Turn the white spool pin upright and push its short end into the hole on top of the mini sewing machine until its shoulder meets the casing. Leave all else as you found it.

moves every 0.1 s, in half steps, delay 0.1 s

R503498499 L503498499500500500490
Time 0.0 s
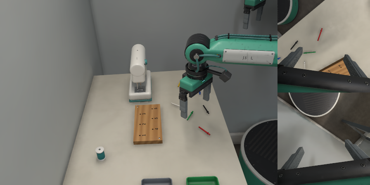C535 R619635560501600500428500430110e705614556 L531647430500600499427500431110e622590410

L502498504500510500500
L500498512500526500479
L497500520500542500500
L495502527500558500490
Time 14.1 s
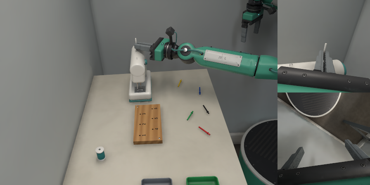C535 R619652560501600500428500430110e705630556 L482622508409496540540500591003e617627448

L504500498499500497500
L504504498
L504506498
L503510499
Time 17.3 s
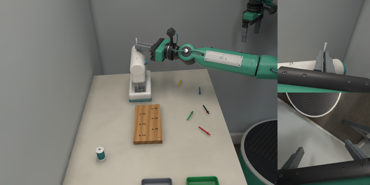C535 R619652560501600500428500430110e705630556 L483623508409495541541500591003e618627449

L499496502498500499500
L501488503
hold
hold
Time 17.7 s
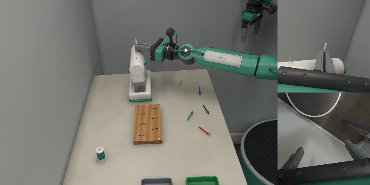C535 R619652560501600500428501430110e705630556 L482623508409496540540501591003e618627448

hold
hold
L502498501501500498500
L502500501
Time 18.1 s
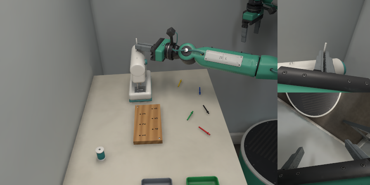C535 R619652560501600500428500430110e705630556 L483623508409496540540500592003e618627447

L502502501
L503504499
L502506501498500499500
L502508501
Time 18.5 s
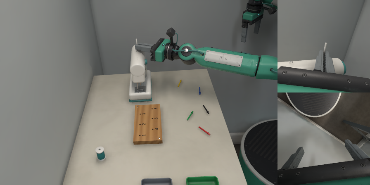C535 R619652560501600500428500430110e705630556 L483624508409496540540500591003e618627448

L503508499
L503510499
L503512499
L503512499
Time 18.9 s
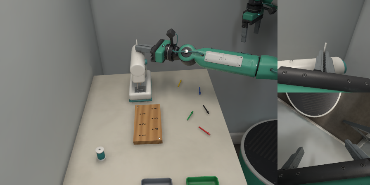C535 R619652560501600500428500430110e705630556 L483625508409496540540500591003e618627448

L503510499
L503514499
L503516499
L503520499
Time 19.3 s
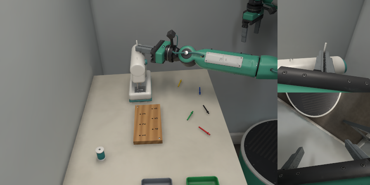C535 R619652560501600500428500430110e705630556 L483625508409495540541501591003e619627450

L503524499
L503528499
L500500500499500497500
hold
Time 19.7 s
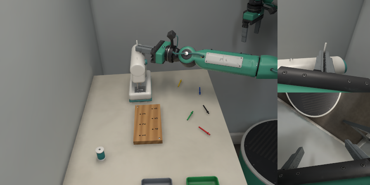C535 R619652560501600500428500430110e705630556 L483625508409494540540501592003e619628450

hold
hold
hold
hold
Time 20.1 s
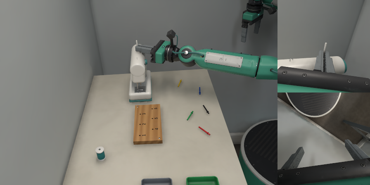C535 R619652560501600500428500430110e705630556 L483625508409495541541501591003e619627449

L503498499499500497500
hold
L503496499
hold
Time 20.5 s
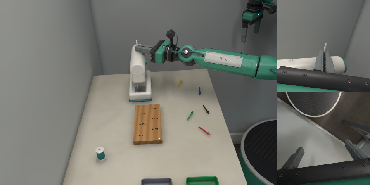C535 R619652560501600500428500430110e705630556 L483625508409497541541500591003e618627448

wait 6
L504498498500500500522
hold
hold
hold
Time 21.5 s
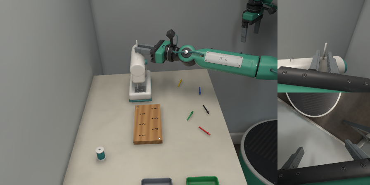C535 R619652560501600500428500430110e705630556 L483625508409497541541500591025e618627448

L504498500
L514498497
L528496489
L544490482
